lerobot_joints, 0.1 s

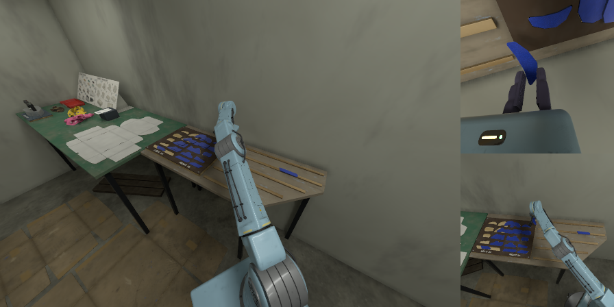R joints 5 66 -45 33 20 81 2, 803 -209 119, 34 -11 -93, 77 60 21, 19. Torso joints 420. Head -26 38. Camera 18 147 620, 71 -35 -62, -44 -90 0
{"j1.pos": 5.1, "j2.pos": 66.0, "j3.pos": -44.6, "j4.pos": 32.7, "j5.pos": 20.3, "j6.pos": 81.3, "j7.pos": 2.4, "grip.pos": 27, "t1.pos": 420.0, "pan.pos": -26.1, "tilt.pos": 38.0}

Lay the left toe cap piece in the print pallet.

{"j1.pos": 5.9, "j2.pos": 66.0, "j3.pos": -43.6, "j4.pos": 33.0, "j5.pos": 27.6, "j6.pos": 79.9, "j7.pos": 20.8, "grip.pos": 23, "t1.pos": 420.0, "pan.pos": -26.1, "tilt.pos": 38.0}
